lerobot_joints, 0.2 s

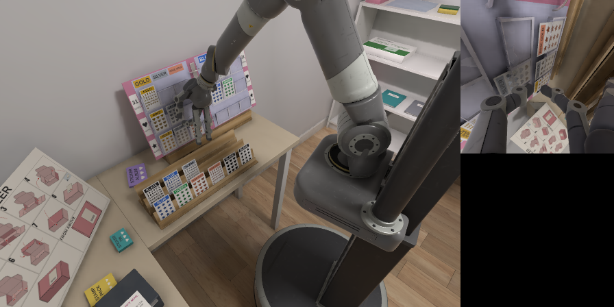R joints -20 24 -24 116 62 32 117, 667 71 959, 48 28 -83, -88 16 -45, 12, tips 0 -19 176, 30 124 157, 0 17 178, -30 125 157. Torso joints 730. Base. Camera 8 639 1558, 44 -58 -68, -81 -59 -3
{"j1.pos": -20.0, "j2.pos": 24.3, "j3.pos": -24.3, "j4.pos": 116.2, "j5.pos": 62.0, "j6.pos": 32.2, "j7.pos": 116.6, "grip.pos": 8, "thumb_x.pos": 0.0, "thumb_y.pos": -18.9, "thumb_z.pos": 175.8, "index_x.pos": 30.3, "index_y.pos": 124.5, "index_z.pos": 157.2, "middle_x.pos": 0.0, "middle_y.pos": 16.6, "middle_z.pos": 178.3, "ring_x.pos": -30.3, "ring_y.pos": 124.8, "ring_z.pos": 156.7, "t1.pos": 730.3, "forward.pos": 0.0, "left.pos": 0.0, "turn_left.pos": 0.0}

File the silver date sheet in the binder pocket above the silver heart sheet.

{"j1.pos": -26.0, "j2.pos": 22.2, "j3.pos": -29.5, "j4.pos": 116.1, "j5.pos": 46.3, "j6.pos": 39.8, "j7.pos": 132.5, "grip.pos": 8, "thumb_x.pos": 0.0, "thumb_y.pos": -18.5, "thumb_z.pos": 175.6, "index_x.pos": 30.3, "index_y.pos": 124.6, "index_z.pos": 157.0, "middle_x.pos": 0.0, "middle_y.pos": 17.3, "middle_z.pos": 178.4, "ring_x.pos": -30.3, "ring_y.pos": 124.7, "ring_z.pos": 156.8, "t1.pos": 730.2, "forward.pos": 0.0, "left.pos": 0.0, "turn_left.pos": 0.0}
